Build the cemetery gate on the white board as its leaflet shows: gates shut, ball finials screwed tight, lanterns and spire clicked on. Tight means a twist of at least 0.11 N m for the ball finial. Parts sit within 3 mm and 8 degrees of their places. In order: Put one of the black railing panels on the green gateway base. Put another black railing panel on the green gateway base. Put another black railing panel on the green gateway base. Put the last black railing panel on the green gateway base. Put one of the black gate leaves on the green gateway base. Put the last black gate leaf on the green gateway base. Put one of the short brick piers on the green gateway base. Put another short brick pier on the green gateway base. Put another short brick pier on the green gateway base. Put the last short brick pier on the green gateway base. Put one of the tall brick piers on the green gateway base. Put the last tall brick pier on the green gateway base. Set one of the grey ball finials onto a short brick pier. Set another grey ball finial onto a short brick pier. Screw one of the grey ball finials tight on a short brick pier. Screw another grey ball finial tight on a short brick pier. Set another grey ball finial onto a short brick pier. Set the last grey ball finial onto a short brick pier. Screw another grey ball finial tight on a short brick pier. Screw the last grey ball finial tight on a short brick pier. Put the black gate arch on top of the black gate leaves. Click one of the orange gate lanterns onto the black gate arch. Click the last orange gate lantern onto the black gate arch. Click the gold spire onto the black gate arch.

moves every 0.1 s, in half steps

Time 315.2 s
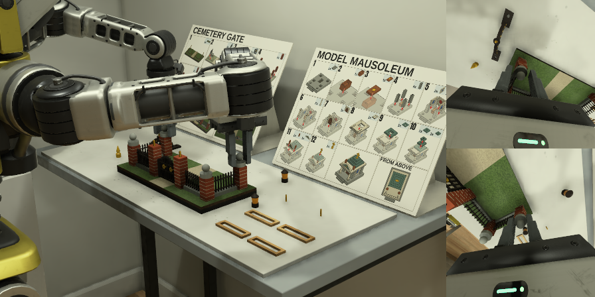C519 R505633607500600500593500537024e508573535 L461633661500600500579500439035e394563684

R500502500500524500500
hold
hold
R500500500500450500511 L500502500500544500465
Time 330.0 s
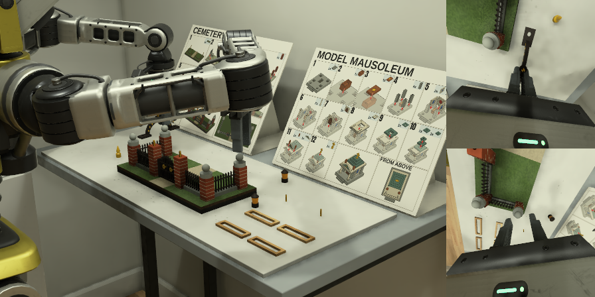C519 R507623608500600500538500593036e507570536 L459630679500600500432500573005e387570689

R565496543500508500500 L502438458499474502500e508468491
R580510553500508500500 L505446450499466502500
R578530549498508499500 L505458440500456500500
R567546541499508497500 L505470433500448500500
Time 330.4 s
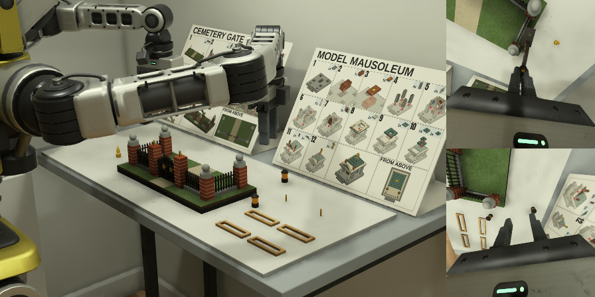C519 R523625618499600500543501590036e506572548 L460618668500600500415500553005e390564686

R547558530 L504480430500442500500
R532566520501502498500 L504486430500438500500e524476483
R518558510 L504492430498436499500e525476481
R508538503 L504496430497434501500e528482480
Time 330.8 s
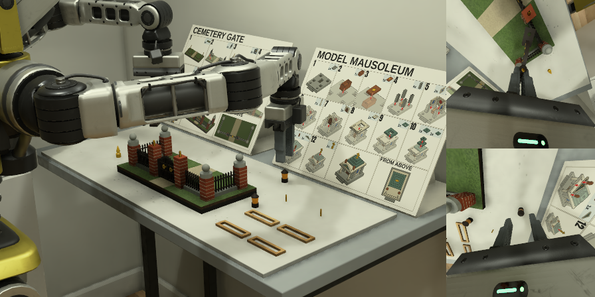C519 R530636623500600500545501589036e504578556 L460615655500600501401500517005e395559683

R502518501 L504498430499434502500e530482477
L505500429500436500500e533480474
L506500424500438500500e534480472
L504500423498440499500e536482469
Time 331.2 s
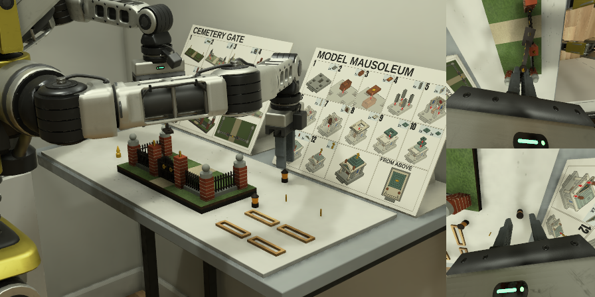C519 R530640623500600500545500589036e504579556 L462615637500600500407500464005e402555677

L504504430498448499500e533484469
L505510440500460500500
L504516459500476500500
L500520478500488500500
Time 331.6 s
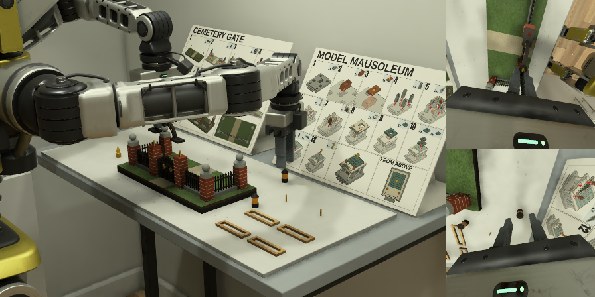C519 R530640623500600500545500589036e504579556 L462616625500600500421500439005e409552671

L500514493
hold
L500500500
hold
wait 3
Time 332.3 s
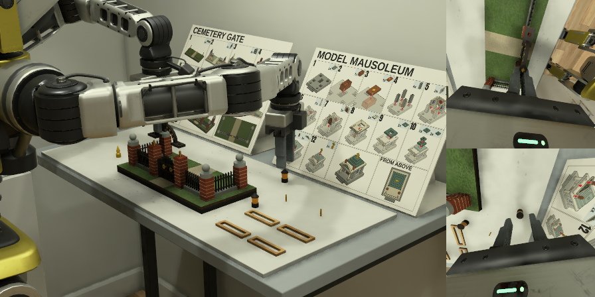C519 R530640623500600500545500589036e504579556 L462618623500600500422500437005e409553671

R498508499500500500497 L500506500
R497518501 L500512500
R498534499 L500514500
R498544499 L500512500
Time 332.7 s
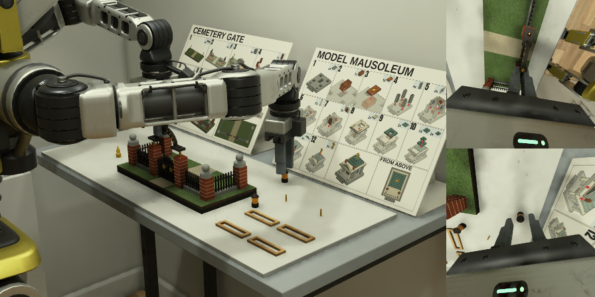C519 R530644623500600500545500589033e504581556 L462620623500600500422500437005e410554671

R500538500 L500514500
R500526500 L500516500
L500514500
R500504500 L500512500
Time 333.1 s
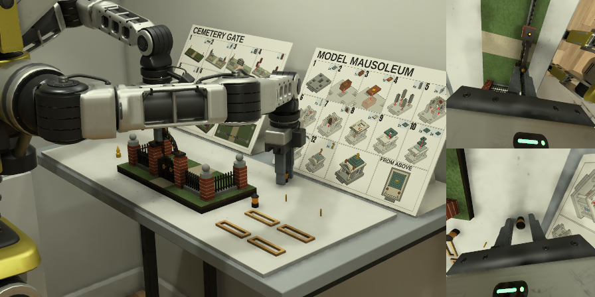C519 R530650623500600500545500589033e504584556 L462624623500600500422500437005e410556672

hold
L500502500
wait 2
R500500500500500500467 L500500500499500502511
hold
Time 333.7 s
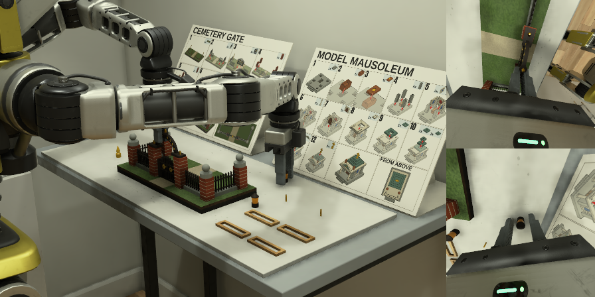C519 R530650623500600500545500589033e504584556 L462624623500600500422500437005e410556672

hold
hold
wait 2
R500486500 L500488500
R497468501 L500474500
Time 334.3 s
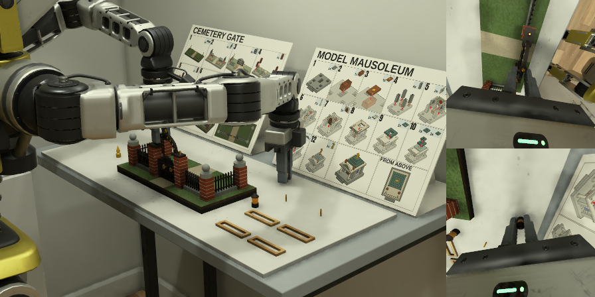C519 R530649623500600500545500589015e504583556 L462623623499600499422499437016e410556672

R493442500 L499456502e491476496
R486426500 L497448505e485470497
R472418502499502502500 L485452519501500498500
R458422505 L471464538
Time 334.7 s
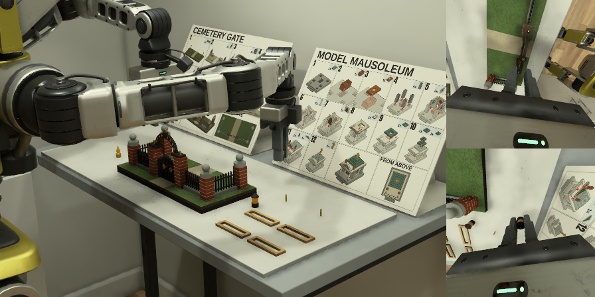C519 R527634623500600500546500589015e505576554 L461614625500600500422500437016e407551672

R444430508500502500500 L451476564
R429440507500504500500 L439484582
R417448508499506502500e496464495 L431492591e404508551
R406456510499506502500 L429498592e399510545
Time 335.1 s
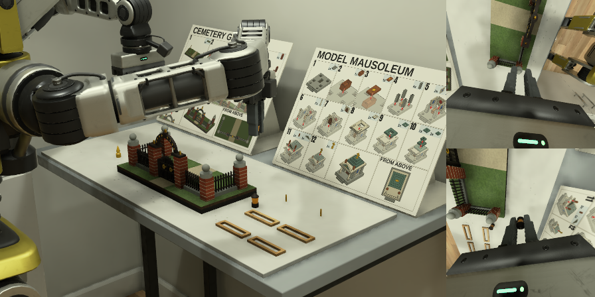C519 R512621625500600500548500587015e504569553 L449610641501600500422500437016e389551683

R393466511499506502500 L428500594e396518538
R384474510499506502500 L428500594e396526531
R378482511502506501500 L428502594e398530522
R376488512502508501500 L428502594e402530513
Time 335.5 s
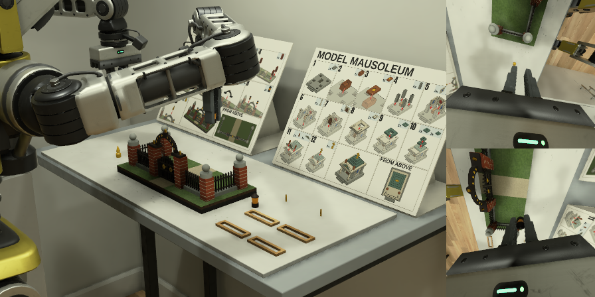C519 R491615626500600500552500585015e502564556 L435610659501600500422500437016e366556689

R376496512499508502500 L428508594e403534506
R381504511499506502500 L432514592e412536500
R404522509499504502500 L441524579
R429534507 L454530560
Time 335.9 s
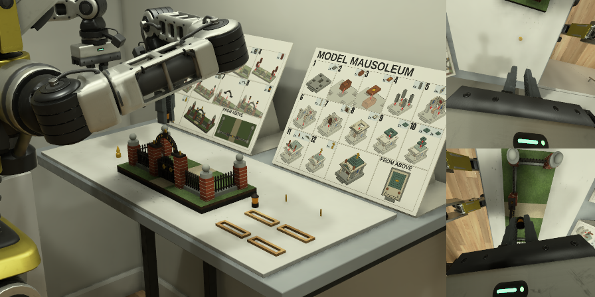C519 R463616629500600500556500583015e498561566 L419613680501600499422500437016e347564690

R461538504502502501500 L474530538
R482532502502502501500 L489526519
R496518499 L497514505
hold
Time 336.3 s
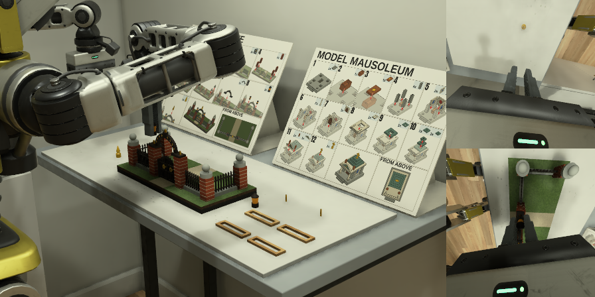C519 R457622630499600500557500582015e497564569 L415618686500600500422500437016e343568689

L500500500
hold
hold
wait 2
R500508500
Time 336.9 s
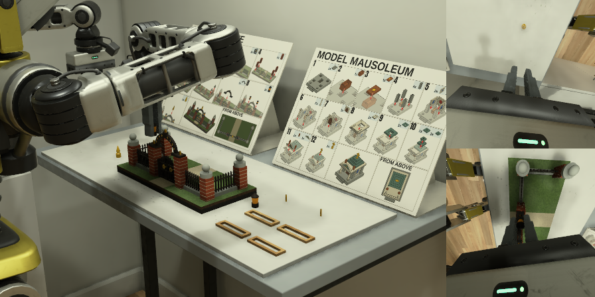C519 R457622629499600500557500582015e497564569 L415618686500600500422500437016e343568689

R500514500498498499500
R500518500
R502516501
R500514500
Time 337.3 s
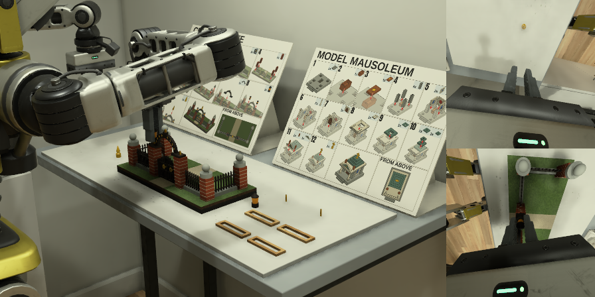C519 R458626629500600499557501582015e497566569 L415618686500600500422500437016e343568689

R500512500
R500508500
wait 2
R500510500
R500516500
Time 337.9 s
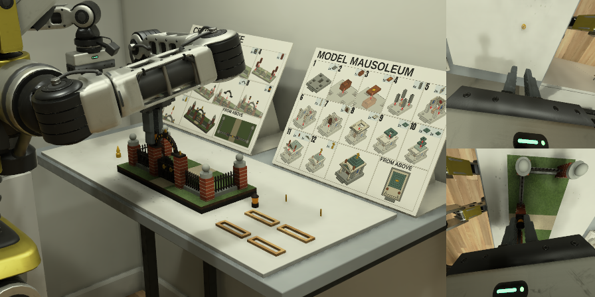C519 R457627629500600500557500582015e497566569 L415618686500600500422500437016e343568689

R500520500
R500524500500500500500
hold
hold
R502514501
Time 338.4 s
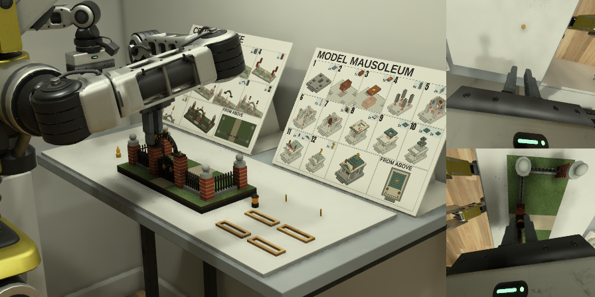C519 R457627629500600501557499582015e497566569 L415618685500600500422500437016e343568689

R502506501
R502502501
R502498501
R502496501
hold
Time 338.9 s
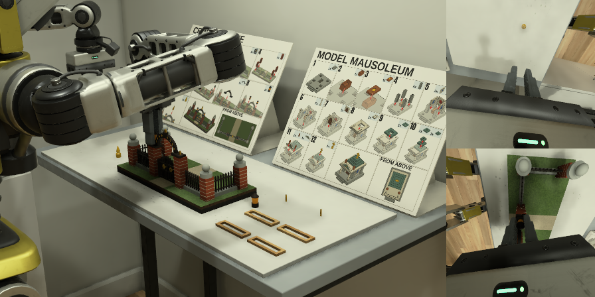C519 R457627629500600500557500582015e497566569 L415618686500600500422500437016e343568689

hold
R502496501500500500511
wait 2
R498502499
hold
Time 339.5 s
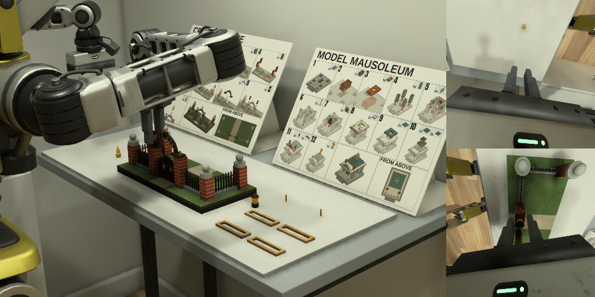C519 R458626630500600500557500582026e497566569 L415618686500600500422500437016e343568689

hold
hold
R500486500500500500508
R500472500
R501454498
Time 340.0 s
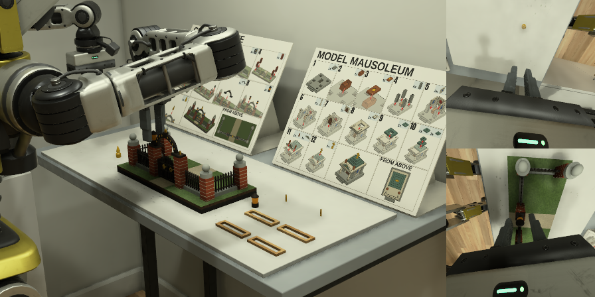C519 R458624630500600500557500582034e497565569 L415618686500600500422500437016e343568689

R506444495498496499500
R519450486498488499500
R534464475500478500500
R550482462500464500500
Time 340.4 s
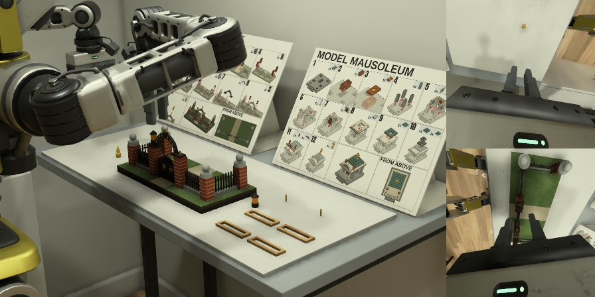C519 R462614627501600500549500587034e498560564 L415618686500600500422500437016e343568689

R561494457500452500500
R563502454499444502500
R563502454499440502500
R562504455500438500500
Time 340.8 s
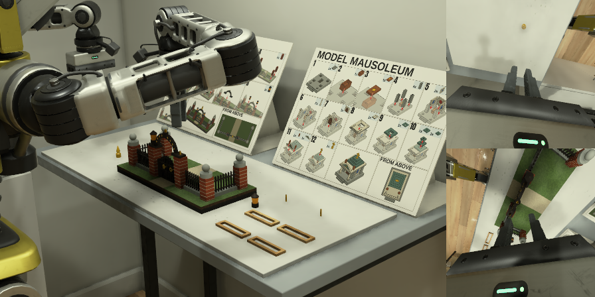C519 R475613617500600500511500599034e504564551 L415618686500600500422500437016e343568689

R559506456500438500500
R558508458498436499500
R558510458498436499500
R558514458500438500500
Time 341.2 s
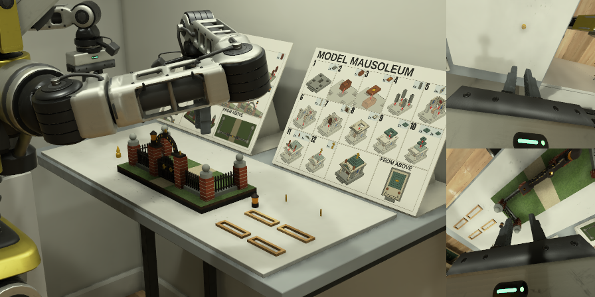C519 R488614608500600499465501594034e507568539 L415618686500600500422500437016e343568689

R558518458500440500500
R558520458500442500500
R554526460500446500500
R552532463500454500500
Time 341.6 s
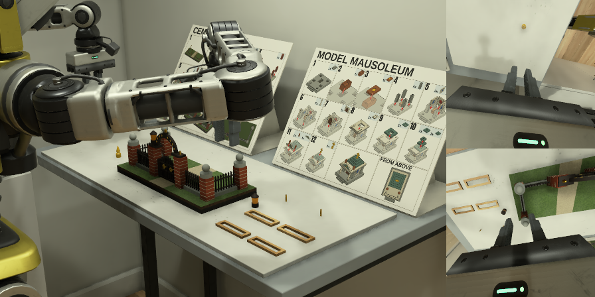C519 R500619598500600500429500571034e508572527 L415618686500600500422500437016e343568689

R547536467500460500500
R540542469501468498500
R535550473499474497500
R528558480498482499500
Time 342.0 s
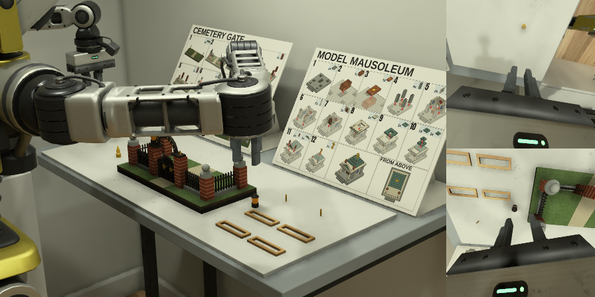C519 R508627592500600500415500553034e507577520 L415618686500600500422500437016e343568689

R519560486500488500500e497518486
R510550492e498512492
R505534496500498500500
R501518498
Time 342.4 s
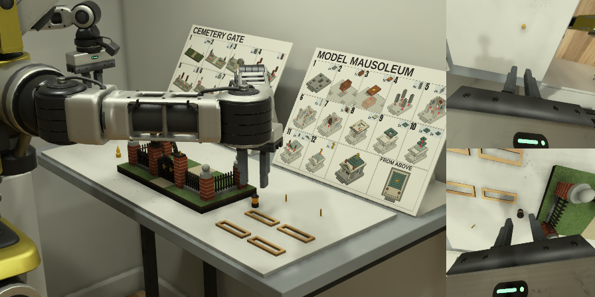C519 R512639590500600500411500546034e507580518 L415618686500600500422500437016e343568689

R500506500
hold
hold
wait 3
R500502500500494500500
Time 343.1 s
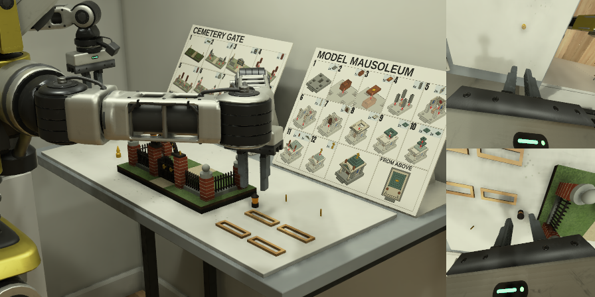C519 R512640590500600500411500546034e507581518 L415618686500600500422500437016e343568689

R500502500500488500500
R502506501500478500500
R501508503500470500500
R501512503500470500500
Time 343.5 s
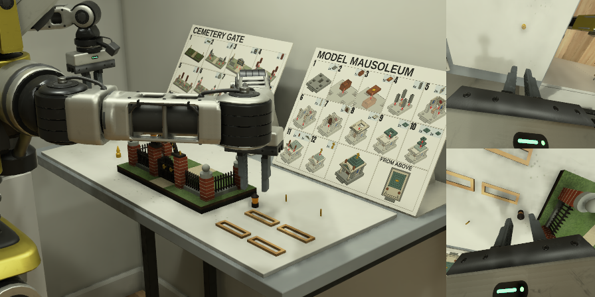C519 R512641590500600500405500532034e507581518 L415618686500600500422500437016e343568689

R502516501500476500500
R500528500500486500500
R500538500
R500534500
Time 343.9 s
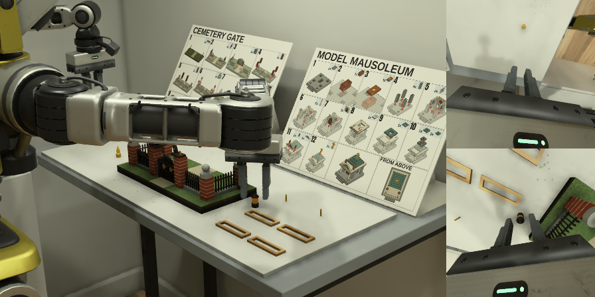C519 R512646590500600500402500520034e507583519 L415618686500600500422500437016e343568689

R501524498
R500512500
R500504500502500501500
hold
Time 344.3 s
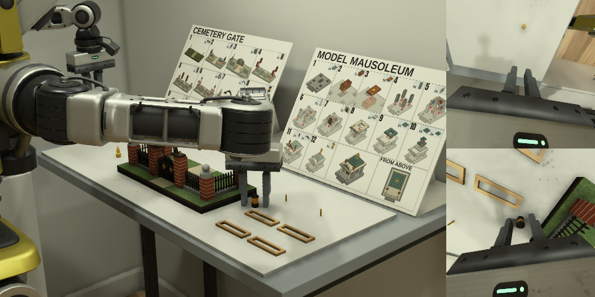C519 R512650590500600500402500520034e507585519 L415618686500600500422500437016e343568689

hold
R500500500500500500466
hold
hold
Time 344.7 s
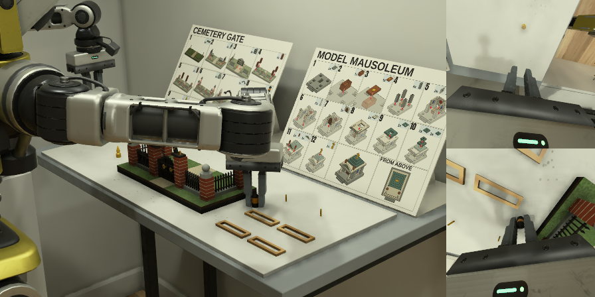C519 R512650590500600500402500520015e507585519 L415618686500600500422500437016e343568689

hold
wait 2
R498488499 L508500491500500500514
R497474501 L521502480500504500500
R496452502 L538512463500508500500
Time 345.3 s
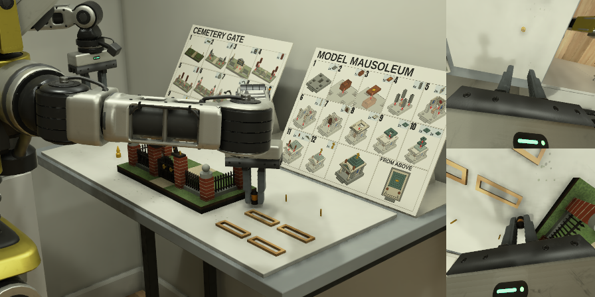C519 R512647590500600500402500520015e507584518 L417618684500600500422500438030e345567690

R492434504500498500500 L549522454500510500500e555484509
R483428510500494500500 L549540454500510500500
R473432515500490500500 L543556459500510500500
R462440520498486499500 L532572471500508500500
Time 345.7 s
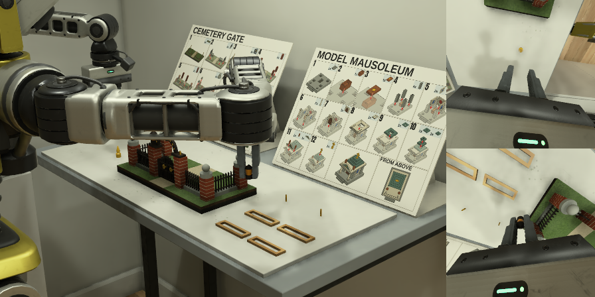C519 R509632592500600501401500516015e507579520 L427626674500600500417500444030e357566692

R455448523497482501500e504474527 L519576484
R447456527499474502500e503474531 L507560493
R441464530500470500500 L502538497
R433472534500464500500 L501518498
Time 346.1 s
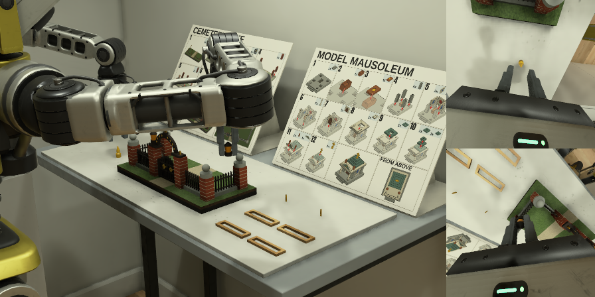C519 R497623598501600500400501498015e508574526 L430639672500600500416500445030e362570693

R427480539500460500500
R421486541500460500500
R422492539500462500500
R433500534501470503500
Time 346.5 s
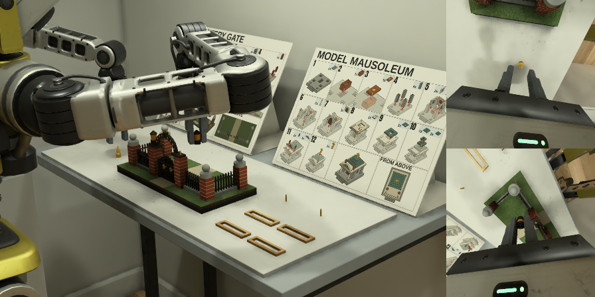C519 R481619606501600500405501469015e507571539 L430640672500600500416500445030e362571693

R447508527501478503500
R466516518500488500500
R484520509500494500500
R495514504
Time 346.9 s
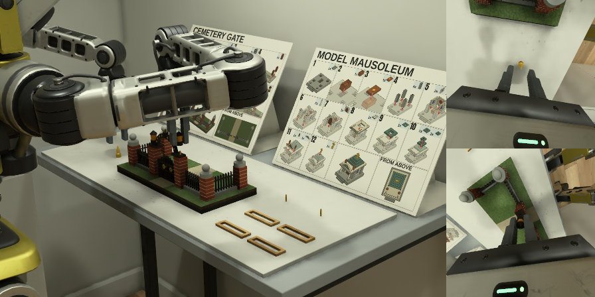C519 R473622610501600500409500459015e506573547 L430640672500600500416500445030e362571693

hold
hold
hold
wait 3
R501506498 L500510500
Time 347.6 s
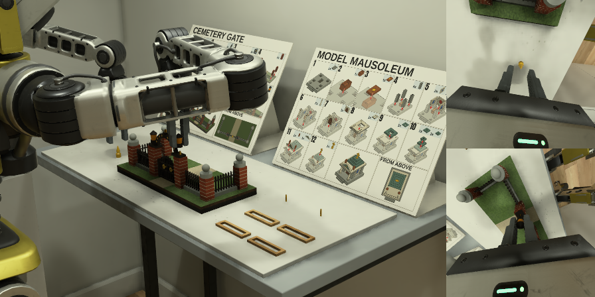C519 R473623610500600500409500459015e506573547 L430640672500600500416500445030e362571693

R501510498 L498520499500502500500
R501514498 L498534499e507504500
R500514500 L501544498e512510501
R502514501 L502538501
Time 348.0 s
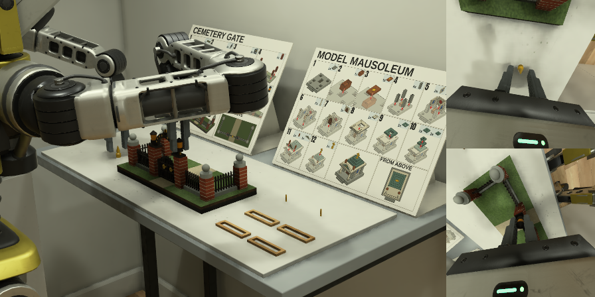C519 R473625610500600500409500459015e507574546 L430647672500600500416500446030e364572693

R502510501 L500526500
R500506500 L500512500
hold
hold
R500508500
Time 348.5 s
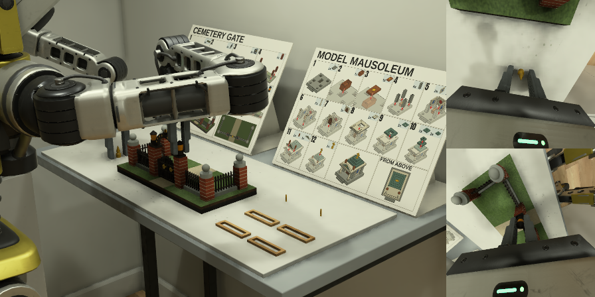C519 R473627610500600500409500459015e507575546 L430650672500600500416500446030e364574693

R500514500
R500518500
R500522500 L500502500
R500522500
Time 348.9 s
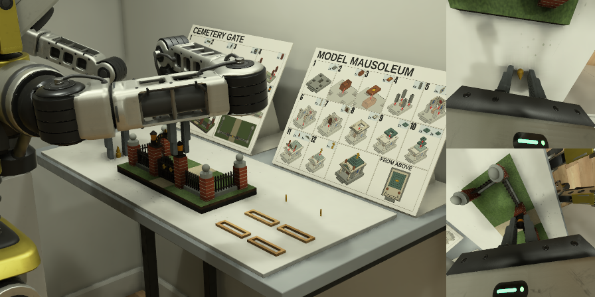C519 R473627610500600500409501459015e507575546 L429650671500600500416500446030e364574693

hold
R501514498
R501506498
R500500500e500492500
R500496500500502500500
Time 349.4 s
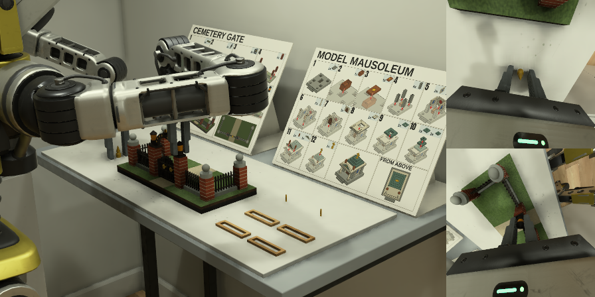C519 R473627610500600500409500459015e507575546 L430650671500600500416500446030e364574693

hold
R500496500500500500500
hold
hold
R500496500500500500511 L500500500500500500470
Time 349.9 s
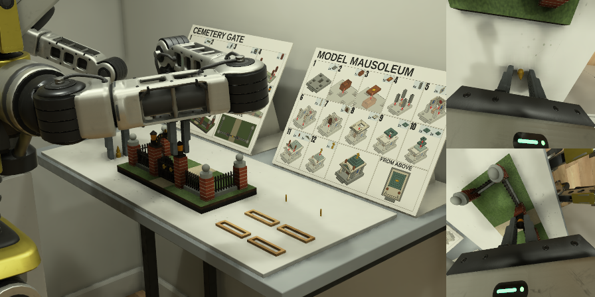C519 R473627610500600500409500459015e507574546 L430650672500600500416500446030e364574693

hold
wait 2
L500500500
hold
hold
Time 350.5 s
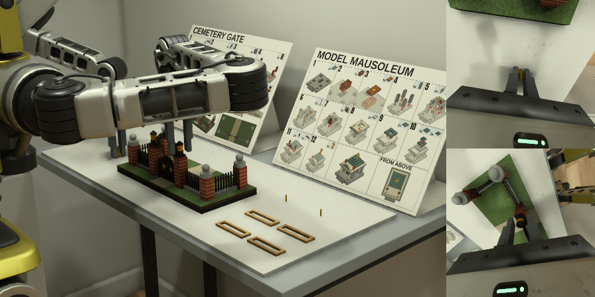C519 R473626610500600500409500459026e507574546 L430650671500600500416500446012e364574693

R500488500500500500540 L500488500
R501474498500500500540 L501470498
R501458498500500500540 L503446495
R505450493500500500518 L506428492
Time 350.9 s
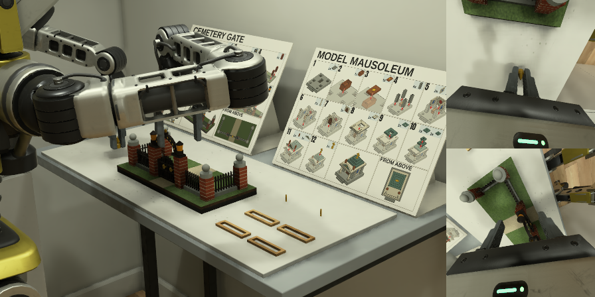C519 R474620610500600500409500459080e506572546 L430642671500600500416500446012e363571693

R518456478 L510422485
R534468461 L516424477500498500500
R556478439 L524428465e527462492
R570486422 L529434457500498500500e538460490
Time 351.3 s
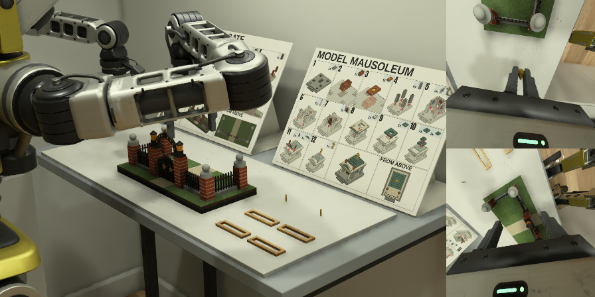C519 R483613600500600501409500459080e507569535 L434626665500600500417501445012e366565692

R576494414 L536440447500496500500e551462486
R577498412 L541448441e557466484
R577502412 L546456432500496500500e569468477
R578504415 L552464424500494500500e578468471
